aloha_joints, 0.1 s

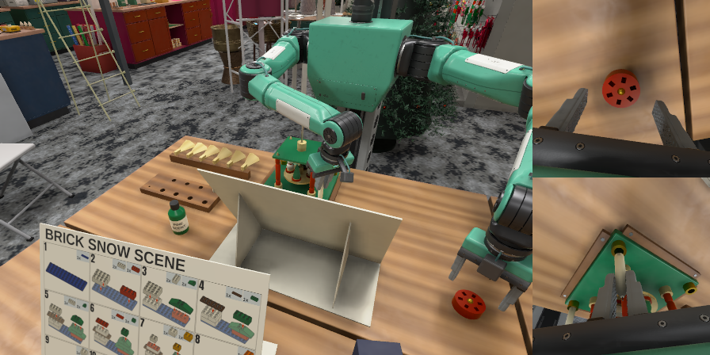R joints 87 -6 -92 62 -87 103 17, 585 105 99, -18 -23 -96, 79 -61 0, 12. L joints 94 48 -110 58 101 -77 -9, 716 503 66, 0 0 -100, 30 95 0, 82. Torso joints 525. Base. Camera 1243 337 606, -69 -44 -57, -52 85 -3
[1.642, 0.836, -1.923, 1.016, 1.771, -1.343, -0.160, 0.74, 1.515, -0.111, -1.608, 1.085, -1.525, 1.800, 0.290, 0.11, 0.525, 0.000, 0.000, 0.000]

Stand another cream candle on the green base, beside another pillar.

[1.642, 0.836, -1.923, 1.015, 1.771, -1.343, -0.160, 0.74, 1.511, -0.112, -1.611, 1.084, -1.528, 1.797, 0.289, 0.00, 0.525, 0.000, 0.000, 0.000]
